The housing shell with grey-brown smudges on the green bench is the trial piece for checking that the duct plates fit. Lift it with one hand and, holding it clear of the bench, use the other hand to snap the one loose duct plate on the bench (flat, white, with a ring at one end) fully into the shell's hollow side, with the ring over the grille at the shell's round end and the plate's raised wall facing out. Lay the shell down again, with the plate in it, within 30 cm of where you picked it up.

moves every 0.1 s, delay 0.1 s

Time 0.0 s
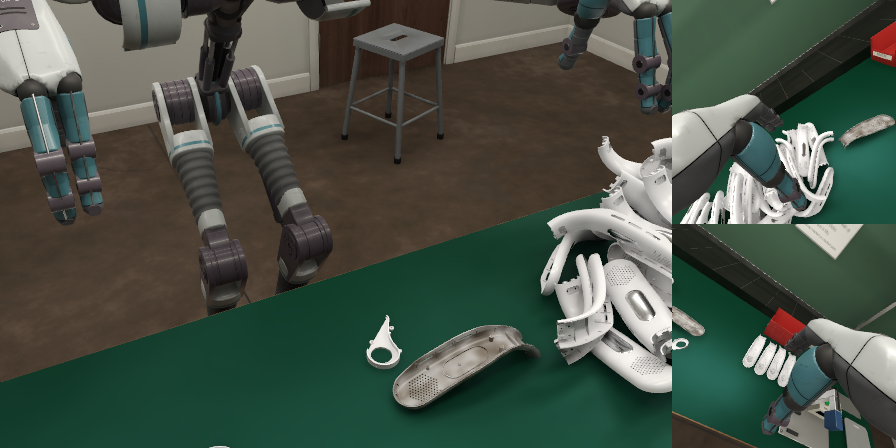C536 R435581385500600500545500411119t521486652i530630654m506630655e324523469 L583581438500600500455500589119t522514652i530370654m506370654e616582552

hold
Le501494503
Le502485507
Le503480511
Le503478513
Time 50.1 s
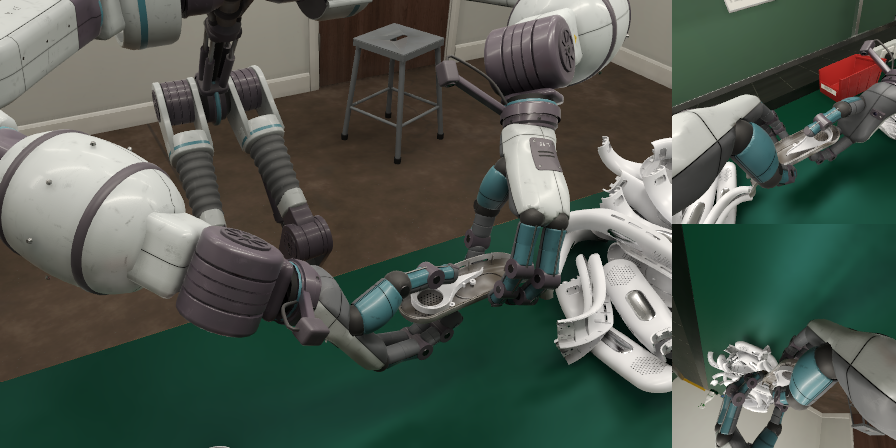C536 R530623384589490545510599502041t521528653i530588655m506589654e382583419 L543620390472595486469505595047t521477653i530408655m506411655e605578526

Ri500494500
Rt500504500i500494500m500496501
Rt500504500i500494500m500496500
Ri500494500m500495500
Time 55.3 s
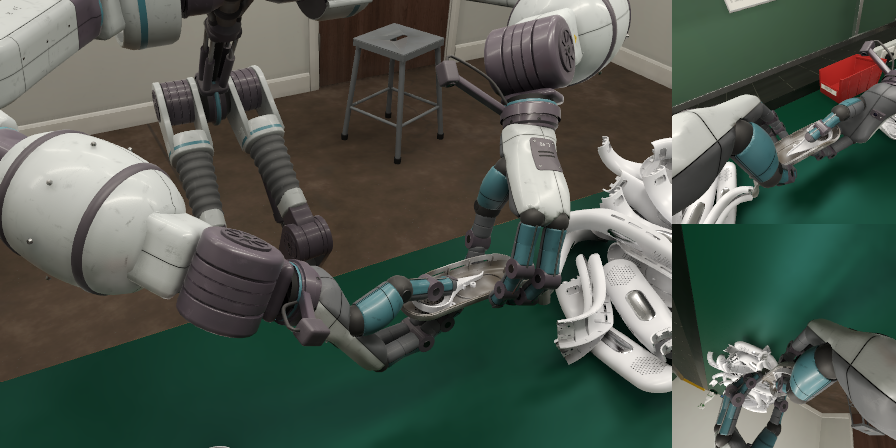C536 R530623384589490545510600502004t521544652i531568654m507568654e382583419 L543620390472595486468505595048t520477654i530407655m506411655e605578526

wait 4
Rt507536484
hold
hold
Ri498472486
hold
hold
hold
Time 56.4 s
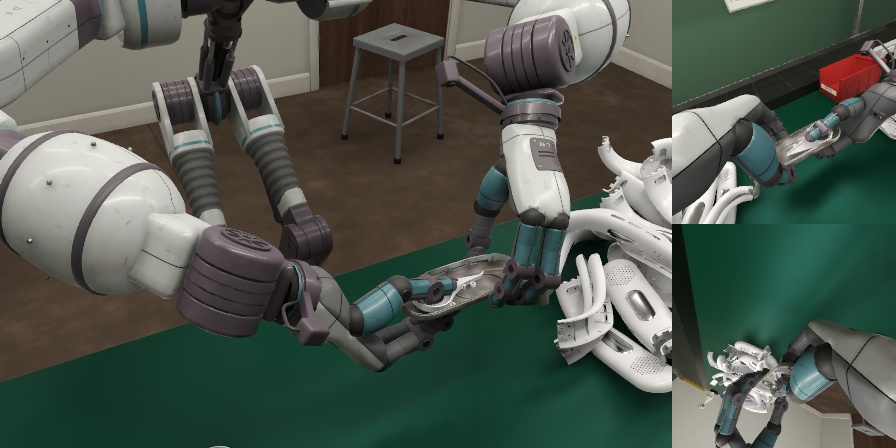C536 R530623384589490545510599501004t521543652i529568654m507568654e382583419 L543620390472595486468505595048t521477654i530407655m506411655e605578526

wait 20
Rm500485491
hold
hold
Ri500472485m503486492
hold
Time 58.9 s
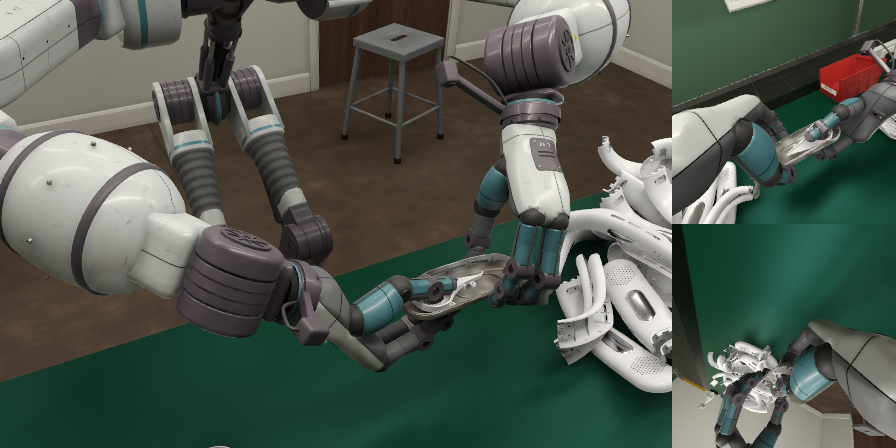C536 R530623383589490545510599501004t521543652i529568654m504567653e382583419 L543620390472595486468505595048t521477654i530407655m506411655e605578526

hold
hold
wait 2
Rt504523492i500483493m499491496
Rt501504499i500497499m500498499
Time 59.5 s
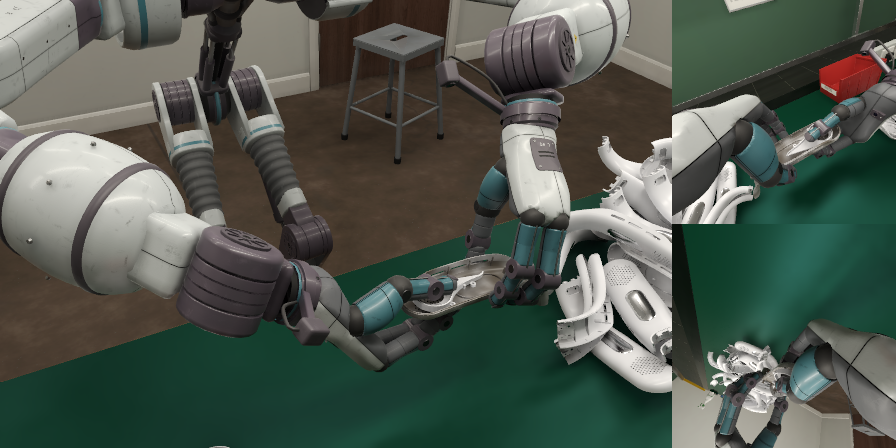C536 R530623384589490545510599501004t521543652i529568653m508567653e382583419 L543620390472595486468505595048t521477654i530407655m506411655e605578526

Rt500499500i500501500m500501500
hold
Ri500501500m500501500
Rt501500500
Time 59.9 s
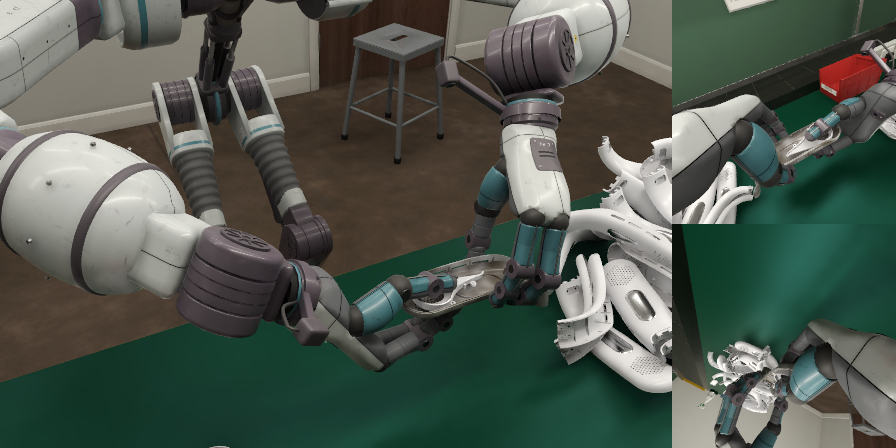C536 R530623384589490545510599502008t521540652i529570654m508569654e382583419 L543620390472595486468505595048t520477654i530407655m506411655e605578526

Rt501497500i500504500m501504500
Rt501492500i500510500m500512500
Rt501489500i500513500m499515500
Rt501493501i501509501m498510501
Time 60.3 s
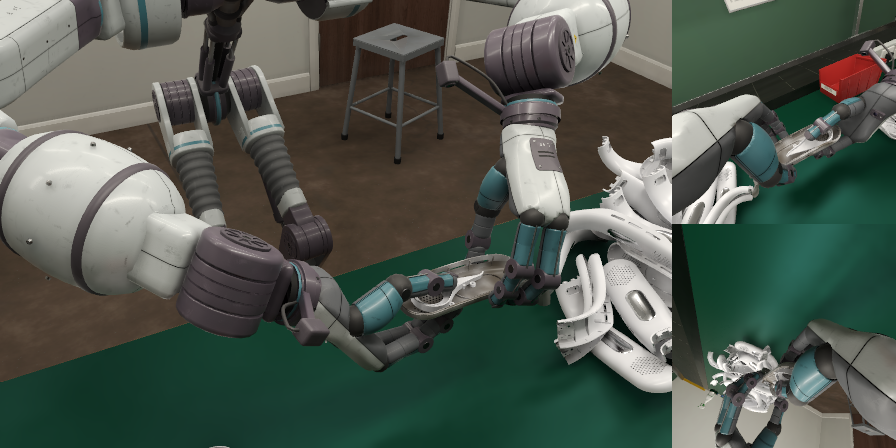C536 R530623384589490545510599502017t521537652i529574654m509574654e382583419 L543620390472595486468505595048t520477654i530407655m506411655e605578526

Rt500499501
Rm498500500
R499500500t500499500i500503500m499502500
R497500499t500495500i500506500m499506500
